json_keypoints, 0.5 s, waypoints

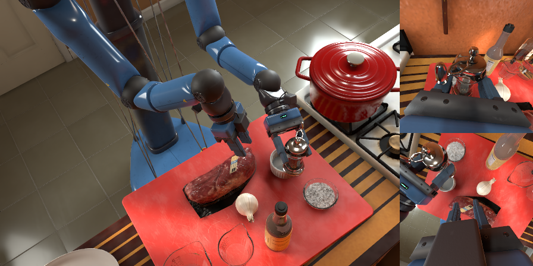R 615 5 222, 29 18 -94, 52 -85 0, 32. L 700 118 165, 89 -30 -34, -32 -95 0, 55. Camera 1044 -306 1046, -53 24 -81, 57 81 -12
{"right": {"points": [580.5, -16.3, 335.1, 601.5, 27.3, 222.2, 628.8, -17.4, 222.1]}, "left": {"points": [593.6, 154.3, 206.6, 688.4, 82.8, 165.3, 712.5, 153.9, 165.7]}}

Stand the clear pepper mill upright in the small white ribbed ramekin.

{"right": {"points": [580.4, -16.5, 334.8, 601.4, 27.1, 221.9, 628.8, -17.7, 221.9]}, "left": {"points": [545.0, 173.2, 194.6, 638.6, 102.6, 153.3, 661.8, 163.6, 153.3]}}
